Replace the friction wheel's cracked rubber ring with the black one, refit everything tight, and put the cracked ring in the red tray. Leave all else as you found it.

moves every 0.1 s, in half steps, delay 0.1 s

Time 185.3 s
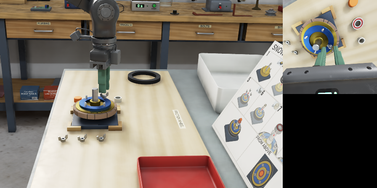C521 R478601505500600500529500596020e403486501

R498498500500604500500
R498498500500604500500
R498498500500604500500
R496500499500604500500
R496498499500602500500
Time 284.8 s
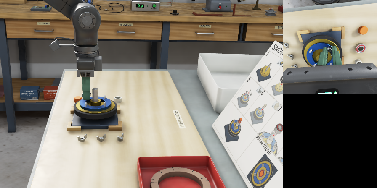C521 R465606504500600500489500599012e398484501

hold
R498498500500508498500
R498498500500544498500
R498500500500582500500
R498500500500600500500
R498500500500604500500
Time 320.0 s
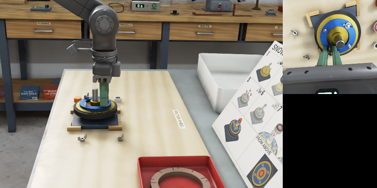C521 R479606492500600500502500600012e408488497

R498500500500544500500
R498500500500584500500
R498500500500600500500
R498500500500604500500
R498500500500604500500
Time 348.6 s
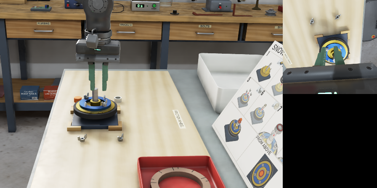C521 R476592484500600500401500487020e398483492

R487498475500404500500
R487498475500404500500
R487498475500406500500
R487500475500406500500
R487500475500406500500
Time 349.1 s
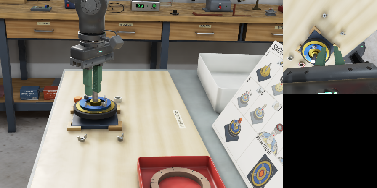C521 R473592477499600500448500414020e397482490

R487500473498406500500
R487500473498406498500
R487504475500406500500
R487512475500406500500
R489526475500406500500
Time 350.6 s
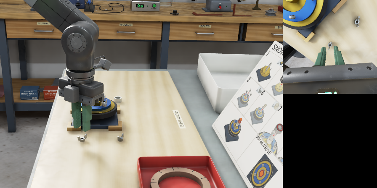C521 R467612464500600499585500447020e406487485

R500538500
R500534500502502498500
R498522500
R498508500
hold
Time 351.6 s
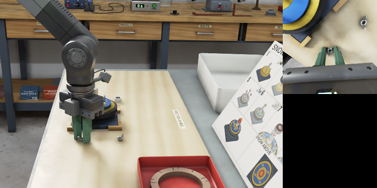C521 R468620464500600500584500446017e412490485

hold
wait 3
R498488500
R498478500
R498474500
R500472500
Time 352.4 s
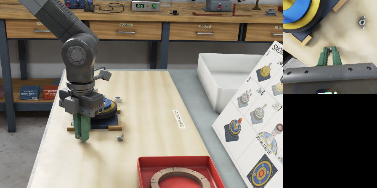C521 R468619464500600500584500446011e410489485

R498458500
R498438502500498500500
R497418505500490500500
R498410512500478500500
R497424522500450500500
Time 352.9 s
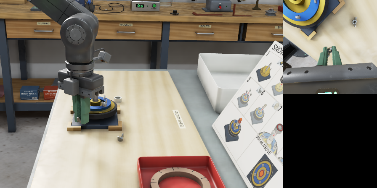C521 R467604465500600500586500449011e401484485

R495448532500422500500
R496472538500410500500
R496488540500410500500
R496496540500408500500
R496498540500408500500
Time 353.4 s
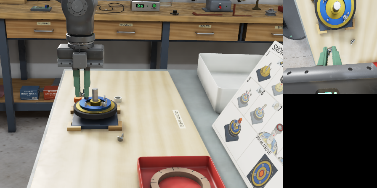C521 R467592473500600500599500514011e392481489

R496500538500408500500
R496500538500408500500
R496500538502410500500
R496500540502410500500
R496512538500412500500
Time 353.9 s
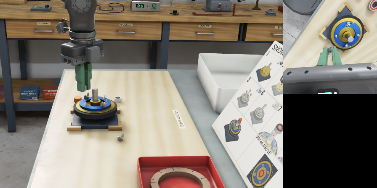C521 R466592483500600500560500580011e391480492

R495528532500422500500
R498544520500454500500
R499548506500484500500
R498532500
hold
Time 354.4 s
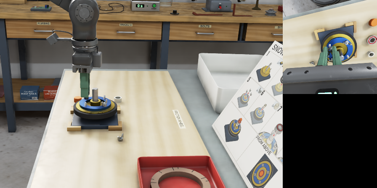C521 R466599491499600500501500600011e396482495

hold
hold
R498504500
R498508500500500498500
R498510500
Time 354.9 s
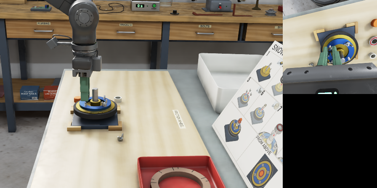C521 R466602490500600500501500600011e396483495

R498508500
R500508500
R498508500
R498508500
R498506500
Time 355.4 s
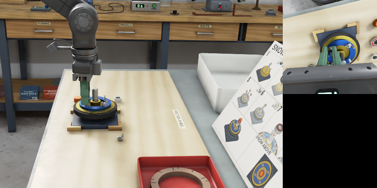C521 R466605490500600500501500600011e398483496

hold
hold
R498502500500544500500
R498502500500588500500
R498502500500604500500
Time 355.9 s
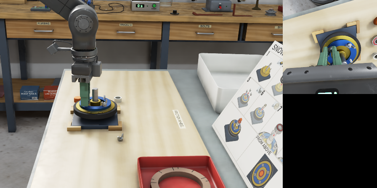C521 R466606490500600500505500600011e399483496

R498502500500606500500
R498502500500606500500
R498502500500606500500
R498502500500606500500
R498502500500606500500
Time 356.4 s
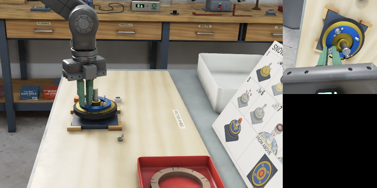C521 R466606490500600500590500544011e399484496

R498502500500606500500
R498502500500606500500
R498502500500606500500
R496502499500606500500
R496502499500606500500
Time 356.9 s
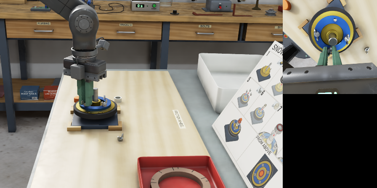C521 R466606490500600500586500449011e399484496

R496502499500606500500
R496502499500606500500
R496502499500606500500
R496502499500606500500
R496502499500606500500
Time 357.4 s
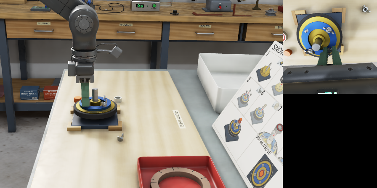C521 R466606490500600500514500401011e399484496

R496502499500606500500
R496502499500606500500
R496502499500606500500
R496502499500606500500
R496502499500606500500
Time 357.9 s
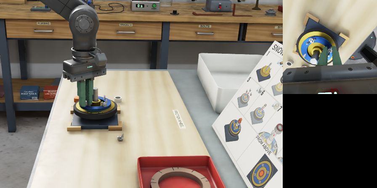C521 R466606490500600500425500434011e399484496

R498502502500606500500
R498502502500606500500
R498502502500606500500
R498502500500606500500
R498502500500606500500
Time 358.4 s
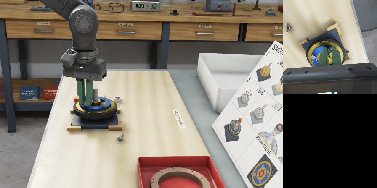C521 R466606490500600500407500535011e399484496

R498502500500606500500
R498502500500598500510
R498502500500562500509
hold
hold
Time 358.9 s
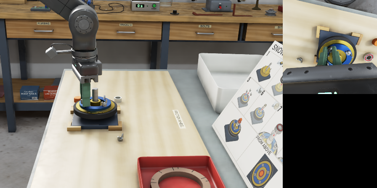C521 R466606490500600500463500593011e399484496

hold
hold
R498496500
R498478500500492500500
R498462500500480500500
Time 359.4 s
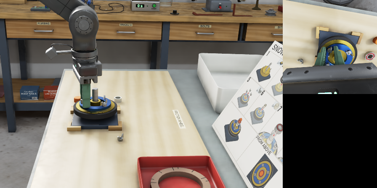C521 R466606490500600500466500594020e399484496

R498470500500448498500
R498488502500414500500
R498498500500400500500
R500500500500396500500
R498500500500396500500
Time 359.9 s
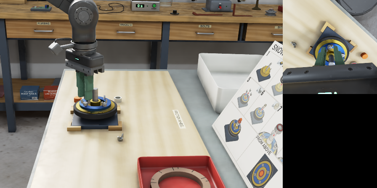C521 R466601490500600500420500560020e395482495

R498500500500396500500
R498498500500398500500
R498498500500398500500
R498498500500396500500
R498500500500396500500
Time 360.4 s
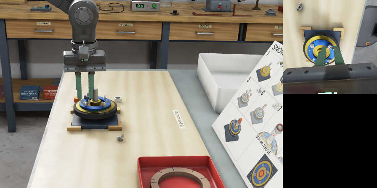C521 R466601490500600500405500468020e396482495

R498500500500398500500
R498500500500398500500
R498498500500396500500
R498498500500396500500
R500498500500396500500
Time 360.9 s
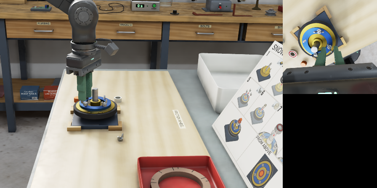C521 R466601490500600500465500406020e396482495

R500500500500398500500
R498500500500398500500
R498498500500396500500
R498498500500396500500
R498500500500398500500
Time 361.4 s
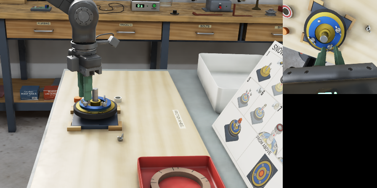C521 R466601490500600500566500425020e396482495

R498500500500398500500
R498498500500396500500
R498498502500396500500
R498498502500396498500
R498500500500398498500
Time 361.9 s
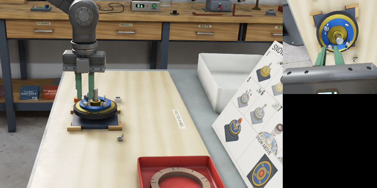C521 R466601490500600500599500512020e396482495

R498498500500398500500
R498498500500396500500
R498498500500396500500
R498500500500398500500
R500500500500404500500
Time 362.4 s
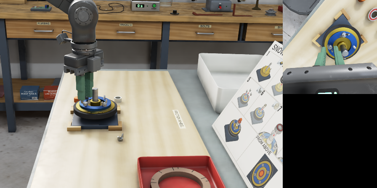C521 R466601490500600500545500589020e395482495

R500500500500440500500
R498498500
R498498500500496498500
hold
hold
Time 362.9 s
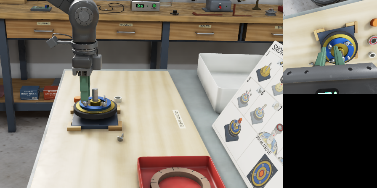C521 R466601490500600500500500600020e396482495

R498514500500502500500
R498526500
R498524500
R498514500
hold
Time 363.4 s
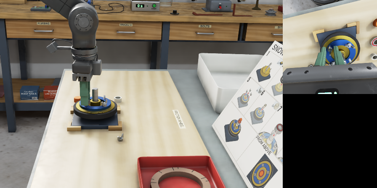C521 R466605490500600500501500600020e398483496

hold
R498500500500500500480
hold
hold
R498498500
R498498500500508500500
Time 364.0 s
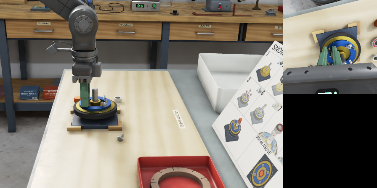C521 R466606490500600500501500600012e399484496

R498498500500544500500
R498498500500582500500
R498498500500600500500
R498498500500604500500
R498498500500604500500
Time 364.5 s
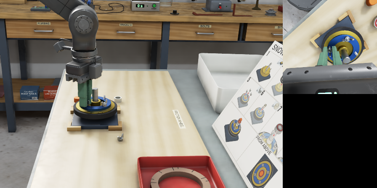C521 R466606490500600500550500586012e399484496

R498498500500604500500
R498498500500606500500
R498498500500606500500
R498498500500604500500
R498498500500604500500
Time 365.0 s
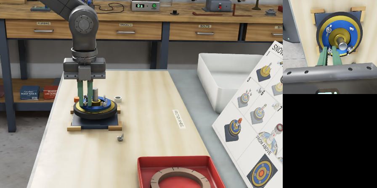C521 R466606490500600500599500515012e399484496

R498498500500604500500
R498498500500604500500
R498498500500604500500
R498498500500606500500
R496498499500606500500
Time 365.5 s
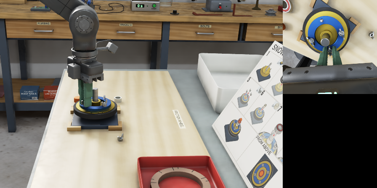C521 R466606490500600500567500426012e399484496

R496498499500604500500
R496498499500604500500
R496498499500604500500
R496498499500604500500
R496498499500604500500
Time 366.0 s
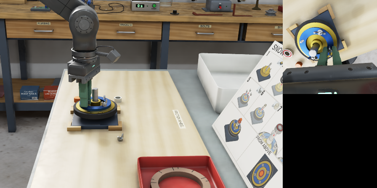C521 R466606490500600500475500403012e399484496

R498498500500606500500
R498498500500606500500
R498498500500604500500
R498498502500604500500
R498498502500604500500
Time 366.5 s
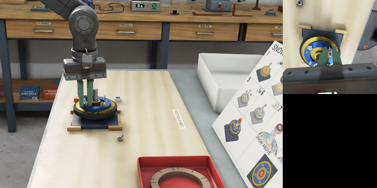C521 R466606490500600500403500477012e399484496

R498500502500604500500
R498500500500604500500
R498500500500606500500
R498500500500606500500
R498500500500598500510
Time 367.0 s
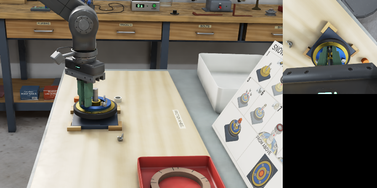C521 R466606490500600500428500569012e399484496

R498500500500560500508
R498500500500520500500
hold
R498498500500500500500
hold
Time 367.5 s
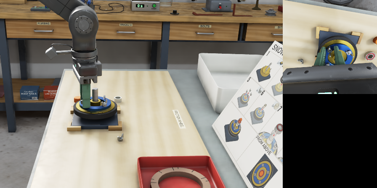C521 R466607490500600500467500594022e399484496

R498496500
R498480500500492500500
R498464500500478500500
R498472502500446500500
R498490502500414500500
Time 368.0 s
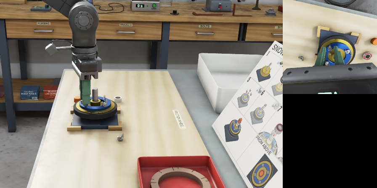C521 R466604490500600500462500593020e396483495

R500498500500400500500
R500498500500398500500
R498500500500396500500
R498500500500396500500
R498498500500398500500
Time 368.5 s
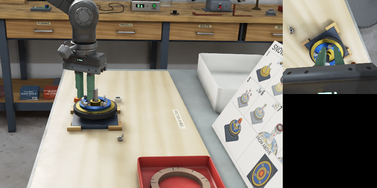C521 R466601490500600500406500535020e396482495

R498498500500398500500
R498500500500396500500
R498500500500396500500
R498498500500396500500
R498498500500398500500
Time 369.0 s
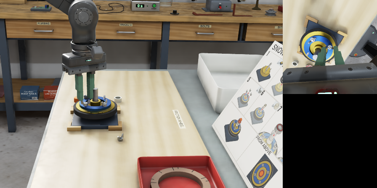C521 R466601490500600500419500441020e396482495

R498498500500398500500
R500498500500396500500
R500498500500396500500
R498500500500398500500
R498500500500398500500
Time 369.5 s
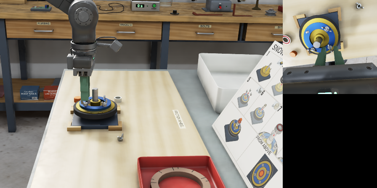C521 R466601490500600500503500400020e396482495

R498500500500396500500
R498498500500396500500
R498498500498396500500
R498498500498398500500
R498500500500398500500
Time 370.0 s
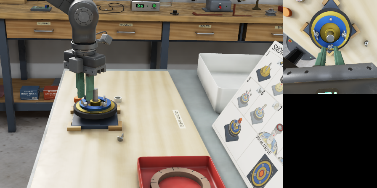C521 R466601490500600500585500447020e396482495

R498500500500396500500
R498498500500396500500
R498498500500398500500
R498498500500398500500
R498500500500396500500
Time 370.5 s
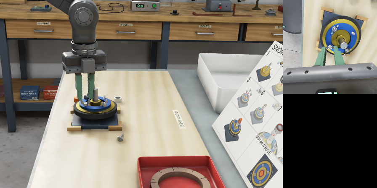C521 R466601490500600500587500549020e396482495

R498500500502396500500
R498498500502396500500
R498498500500404498500
R498498500500440498500
hold
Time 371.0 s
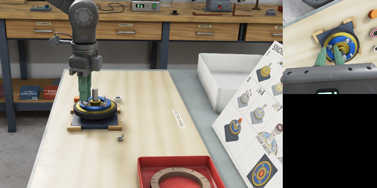C521 R466601490500600500510500599020e396482495

R500498500500498500500
hold
R498502500
R498514500
R498526500
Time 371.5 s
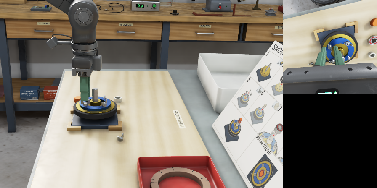C521 R466601490500600500501500600020e396482495

R498524500
R500514500
hold
hold
R498498502500500500480
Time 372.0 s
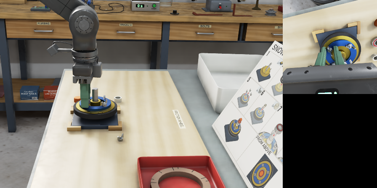C521 R466606490500600500501500600020e399484496

hold
R498500500
hold
R498500500500506500500
R498500500500544500500
